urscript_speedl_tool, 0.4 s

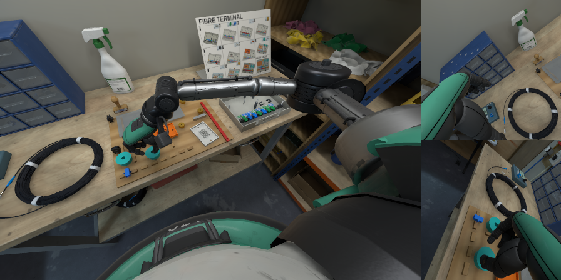R -191 388 225, -1 100 4, -98 -1 -22, 12, tips 15 28 124, 15 66 125, 6 43 74, -10 40 66, -22 39 59. L -462 63 133, 0 100 0, 45 0 -89, 96, tips 15 12 123, 21 -106 124, 4 -106 125, -13 -107 122, -28 -104 102. Base. Head -18 52. Camera 1364, 1 82 57, 100 -2 0

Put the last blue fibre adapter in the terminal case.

speedl(in_tool([0.045, 0.171, 0.036, 0.01, 0.11, -0.43]), a=5) # right
rq_move(222) # right
set_thumb([0.000, 0.000, 0.000]) # right
set_index([0.000, 0.000, 0.000]) # right
set_middle([0.000, 0.000, 0.000]) # right
set_ring([0.000, 0.000, 0.000]) # right
set_little([0.000, 0.000, 0.000]) # right
speedl(in_tool([0.000, 0.000, 0.000, 0.00, 0.00, 0.00]), a=5) # left
rq_move(0) # left
set_thumb([0.000, 0.000, 0.000]) # left
set_index([0.000, 0.000, 0.000]) # left
set_middle([0.000, 0.000, 0.000]) # left
set_ring([0.000, 0.000, 0.000]) # left
set_little([0.000, 0.000, 0.000]) # left
set_base([0.000, 0.000, 0.000])
set_head([0.00, 0.00])
